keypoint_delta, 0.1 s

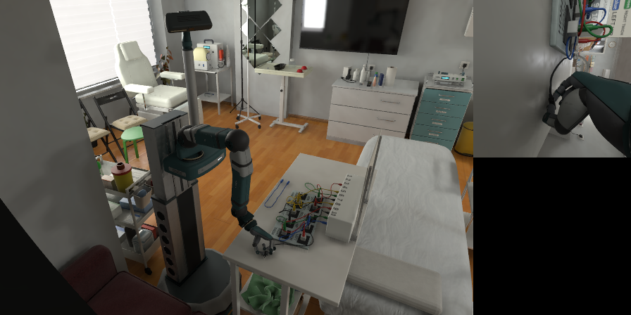R 99 1063 969, -2 70 -72, 100 0 -2, 1, tips 17 35 105, 18 59 107, 7 43 68. Base. Camera 1915, -1 49 87, 100 3 0

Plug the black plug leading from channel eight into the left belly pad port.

R499486499505500501496500501t501504498i501496499m500500497 B500500500
